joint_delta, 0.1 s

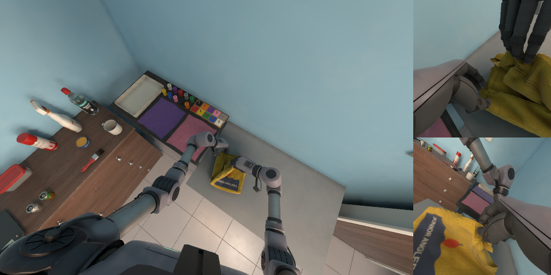R joints -5 10 79 -112 67 90, 386 -110 174, 7 30 -95, 36 88 31, 0, tips 16 47 121, 22 61 126, 5 59 126, -11 53 122, -29 53 110. L joints 19 -9 50 -151 60 128, 461 -27 118, -30 -14 -94, -67 74 11, 28, tips 15 -26 124, 22 -68 125, 5 -69 126, -11 -40 66, -27 -38 59. Torso joints 683. Base. Camera 214 14 991, 35 9 -93, 25 -97 0

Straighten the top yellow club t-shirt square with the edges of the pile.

Rt504527484i498475489m500487494r500499500l500501500 L487504526506505498501t500500500i500500500m500500499r500500500l501500500 B500500500
